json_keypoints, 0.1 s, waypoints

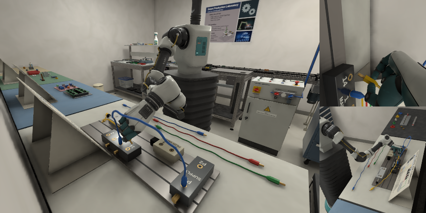R 407 -607 98, -44 -54 -72, 77 -63 0, 2, tips 18 34 107, 18 56 109, 6 45 63, -10 43 56, -22 42 51. Base. Camera 841 -698 385, -82 43 -38, 46 89 0
{"arm": {"points": [460.5, -542.0, 183.5, 398.9, -599.7, 97.5, 415.8, -613.6, 97.5], "thumb": [18.1, 33.9, 106.8], "index": [18.4, 56.2, 108.7], "middle": [6.3, 45.4, 62.9], "ring": [-10.4, 42.9, 56.2], "little": [-21.7, 42.0, 51.0]}, "base": [0.0, 0.0, 0.000]}

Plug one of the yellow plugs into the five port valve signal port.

{"arm": {"points": [458.8, -542.2, 184.4, 397.5, -600.4, 98.6, 412.8, -613.2, 98.6], "thumb": [19.2, 48.0, 98.8], "index": [21.8, 42.2, 99.7], "middle": [6.3, 45.4, 62.5], "ring": [-10.7, 43.0, 56.1], "little": [-21.2, 41.6, 51.3]}, "base": [-0.1, -0.4, 0.000]}
